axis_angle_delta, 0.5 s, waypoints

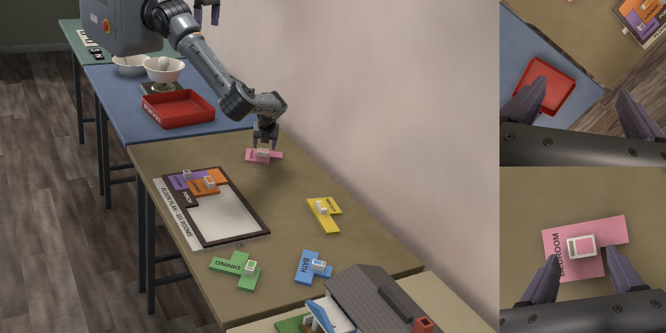R 441 -311 75, 33 34 -88, 72 -69 0, 62. L 321 -47 503, -4 -8 -100, -96 -29 6, 94. Base. Camera -896 -1687 1091, 58 63 -51, 77 -64 9

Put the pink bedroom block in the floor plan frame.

right position: 1.4 1.5 -3.9; rotation: -0.27 -0.25 -0.93 0.2
left position: 0.0 0.0 0.0
